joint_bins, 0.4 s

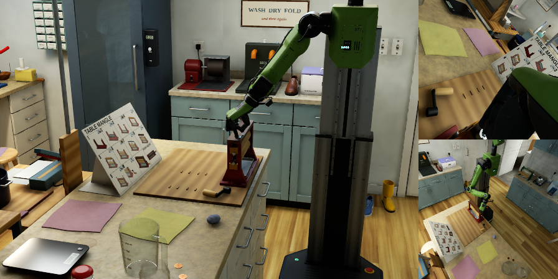R joints -1 36 115 -101 62, 414 -405 227, -9 -6 -99, 51 -86 0, 0, tips 21 43 80, 18 43 123, 6 44 75, -10 41 66. Torso joints 942. Base. Camera 2254 30 889, -90 -27 -34, -28 96 -1

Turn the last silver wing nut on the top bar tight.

112 134 145 121 143 0 128 128 128 128 130 129 128 128 128 128 128 128 128 128 128 128
